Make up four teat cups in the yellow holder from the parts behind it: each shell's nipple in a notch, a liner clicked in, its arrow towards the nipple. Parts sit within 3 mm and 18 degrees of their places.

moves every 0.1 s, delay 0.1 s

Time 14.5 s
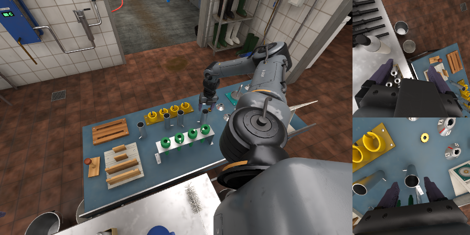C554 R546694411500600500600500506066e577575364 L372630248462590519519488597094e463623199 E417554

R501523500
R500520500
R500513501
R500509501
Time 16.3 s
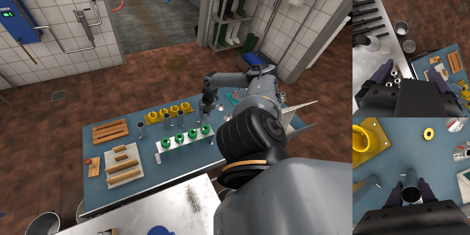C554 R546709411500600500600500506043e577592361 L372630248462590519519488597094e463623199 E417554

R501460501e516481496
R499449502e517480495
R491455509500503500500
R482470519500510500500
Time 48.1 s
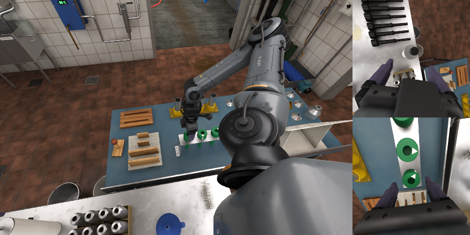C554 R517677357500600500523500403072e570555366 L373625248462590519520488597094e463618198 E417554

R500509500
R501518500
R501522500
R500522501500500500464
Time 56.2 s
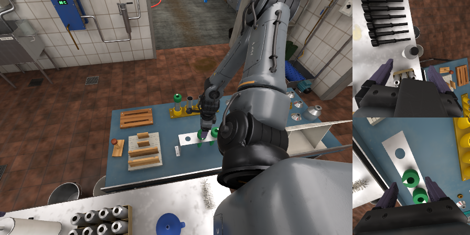C554 R537677361500600500509500600072e561535364 L373625248462590519520488597094e463618198 E417554

R500501501
hold
hold
R499509500
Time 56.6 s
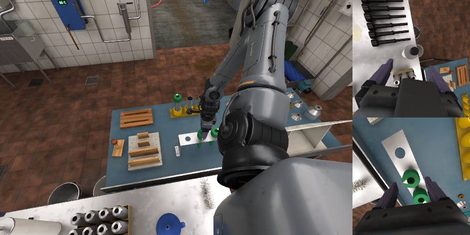C554 R537677361500600500509500600072e561535364 L373625248462590519520488597094e463618198 E417554

R499518500
R499522500
R499522501500500500464
R500516500
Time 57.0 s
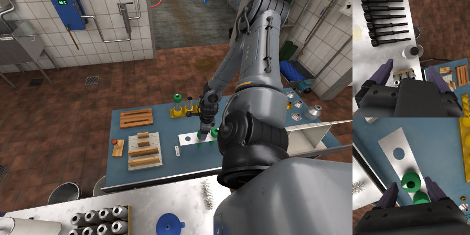C554 R537685361500600500509500600072e558544368 L373625248462590519520488597094e463618198 E417554

R500509499
R500504500
hold
hold
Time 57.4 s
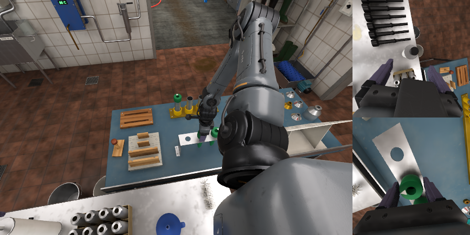C554 R536688361500600500509500600052e557546369 L373625248462590519520488597094e463618198 E417554

hold
hold
hold
R500490500
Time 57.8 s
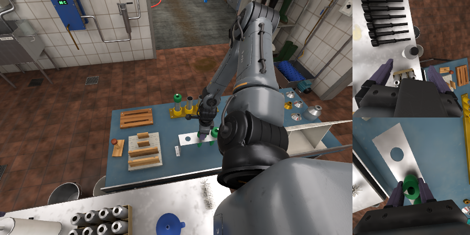C554 R537688361500600500509500600038e557546369 L373625248462590519520488597094e463618198 E417554

R500477500500501500500
R501462501500509500500e516466485
R501452501500519500500e521458478
R500448501500529500500e521457473
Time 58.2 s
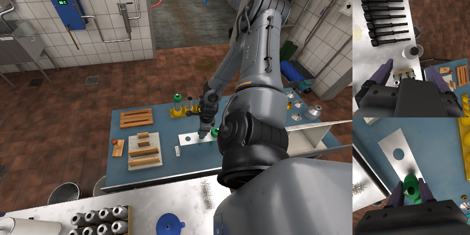C554 R537676361500600500518500598039e563532362 L373625248462590519520488597094e463618198 E417554

R500449501500536500500
R499453505500541500500
R498459512499544500500
R495473527499548500500
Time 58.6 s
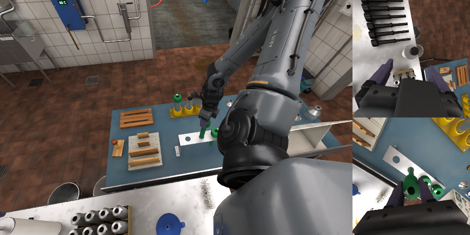C554 R537663364500600500568500573039e571525351 L374634250462590519520488597094e464627199 E417554

R492487543500550500500
R490495550500551500500e502516511
R491499551500552500500e500521515
R491501551500552499500e496523517
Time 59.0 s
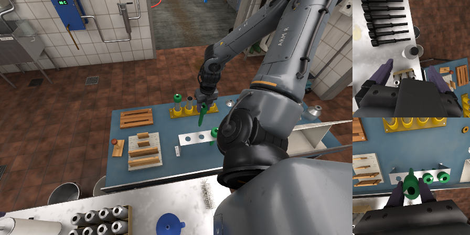C554 R534657383499600500600501506039e572530355 L374634250462590519520488597094e464627199 E417554

R491500551500551499500
R490500551500550500500
R491500551501549500500
R491500551501546500500
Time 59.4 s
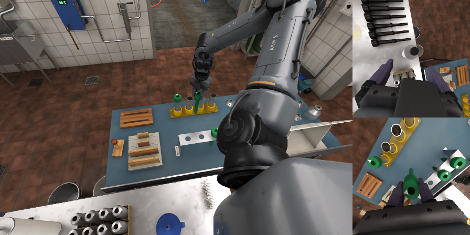C554 R530649404500600499575500434039e568532361 L373625248462590519520488597094e463618198 E417554

R491500551500543499500
R491501552500539499500
R491502549501533500500
R494505537501522500500
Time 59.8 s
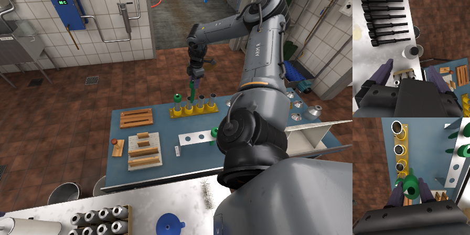C554 R525649426500600499522499403039e557546369 L373625248462590519520488597094e463618198 E417554

R497508523501512499500
R499507512
R500504505
hold
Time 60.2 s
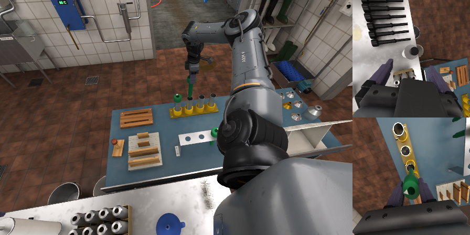C554 R524652435500600499506499400039e552553371 L373625248462590519520488597094e463618198 E417554

hold
R500500500
hold
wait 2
R500510500
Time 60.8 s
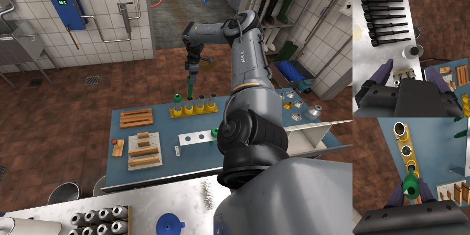C554 R524652435500600500506500400039e552553371 L373625248462590519520488597094e463618198 E417554

R500523500
R500539499
R500549499
R500554499
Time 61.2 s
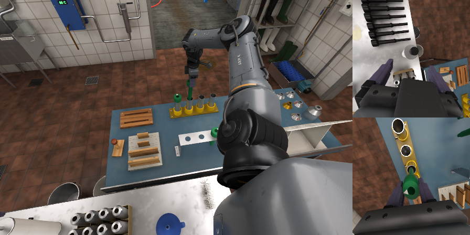C554 R524665435500600500506500400039e548561373 L373625248462590519520488597094e463618198 E417554

R499552500
R499541500
R500529500
R501520500
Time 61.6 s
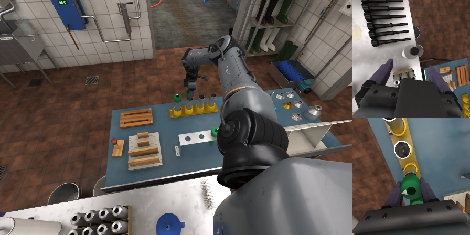C554 R524685434500600500506500400047e542574373 L373625248462590519520488597094e463618198 E417554

R500515499
R500513497
R500517494
R500518493500500500500
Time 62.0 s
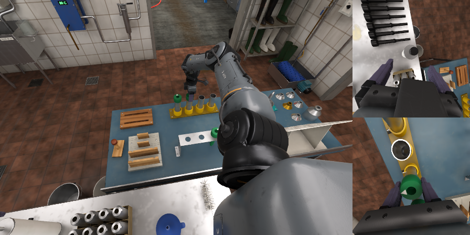C554 R524689435500600500506500400051e542576372 L373625249462590520520487597094e463618198 E417554

hold
hold
hold
R499509496
R499502499500500500520
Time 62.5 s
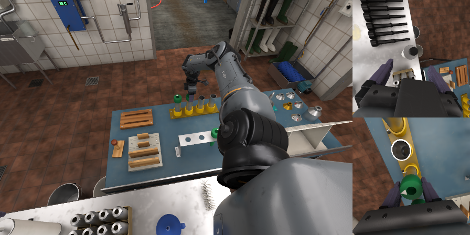C554 R525689434500600500506500400052e542576372 L373625249462590520520487597094e463618198 E417554

R499500500
hold
R499499500
hold
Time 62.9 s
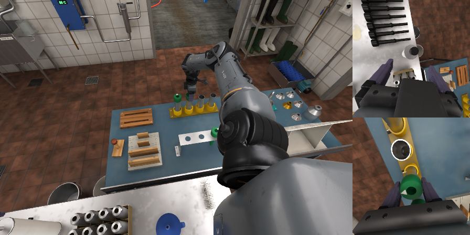C554 R524688435500600500506500400057e542576373 L373625248462590519520488597094e463618198 E417554

R500499500
R500497500
R500488500
R501478499
